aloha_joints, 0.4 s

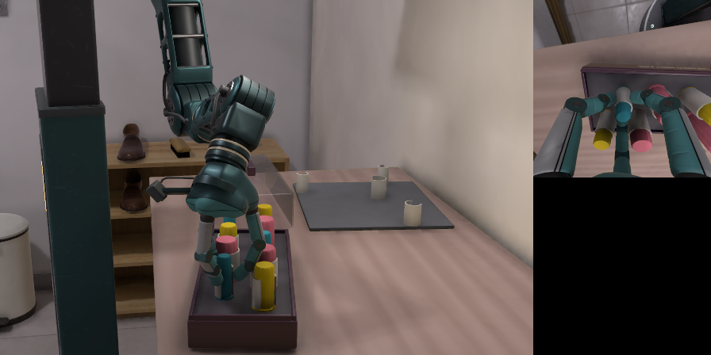R joints 86 17 93 -30 -83 -132, 53 -443 868, 0 -1 -100, 74 68 -1, 24, tips 0 -19 153, 19 11 152, -18 10 153. Torso joints 722. Base. Camera -190 -1309 1279, 32 90 -29, 94 -33 1
[1.507, 0.303, 1.619, -0.527, -1.445, -2.311, 0.17, 0.000, -0.019, 0.153, 0.019, 0.011, 0.152, -0.018, 0.010, 0.153, 0.722, 0.000, 0.000, 0.000]

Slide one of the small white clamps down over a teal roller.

[1.479, 0.316, 1.772, -0.534, -1.598, -2.376, 0.26, 0.000, -0.028, 0.153, 0.026, 0.015, 0.152, -0.024, 0.014, 0.153, 0.722, 0.000, 0.000, 0.000]
